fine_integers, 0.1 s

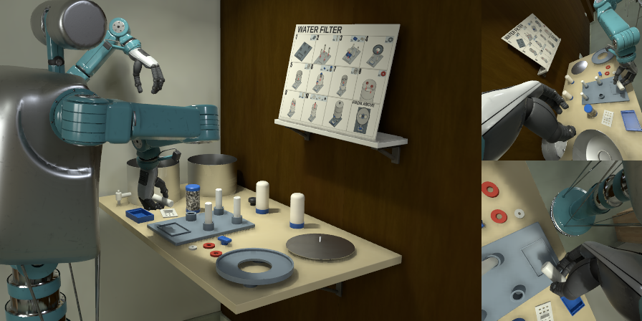R 412 130 104, 65 38 -66, -67 -13 -73, 16, tips 14 30 124, 23 61 125, 6 62 125. L 490 399 412, -1 0 -100, -64 77 0, 36, tips 15 -21 125, 24 -73 125, 6 -73 126. Base. Camera -269 -1382 618, 52 82 -23, 84 -54 1
41202,12997,10424,-18723,13873,-4172,1648,1443,2998,12432,2326,6082,12538,589,6211,12496,49043,39855,41231,10711,-29440,-13,3642,1490,-2127,12456,2398,-7253,12539,589,-7285,12568,0,0,0

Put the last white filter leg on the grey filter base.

41588,13201,10819,-19223,12041,-5111,182,1629,4309,12069,2212,5333,12286,601,5718,12301,49037,39858,41227,10711,-29443,-11,3638,1501,-2104,12458,2401,-7247,12541,586,-7290,12564,19,0,0
